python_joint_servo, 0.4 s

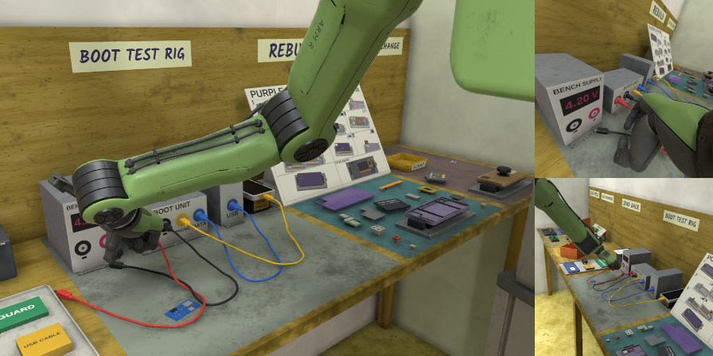R joints -7 41 86 -97 147, 310 -564 51, 22 -33 -92, -78 -63 4, 7, tips 17 30 106, 18 62 107, 6 43 74, -10 41 66. Torso joints 810. Base. Camera 361 175 426, -38 -87 -32, -92 40 0
arm.servo_j([-0.130, 0.711, 1.501, -1.701, 2.569])
arm.gripper.move(0.007)
arm.move_thumb(0.017, 0.030, 0.106)
arm.move_index(0.018, 0.062, 0.107)
arm.move_middle(0.006, 0.043, 0.074)
arm.move_ring(-0.010, 0.041, 0.066)
torso.move(0.810)
base.move(0.000, 0.000, 0.000)

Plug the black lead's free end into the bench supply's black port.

arm.servo_j([-0.169, 0.747, 1.506, -1.681, 2.577])
arm.gripper.move(0.008)
arm.move_thumb(0.017, 0.030, 0.107)
arm.move_index(0.018, 0.064, 0.108)
arm.move_middle(0.006, 0.043, 0.075)
arm.move_ring(-0.010, 0.041, 0.067)
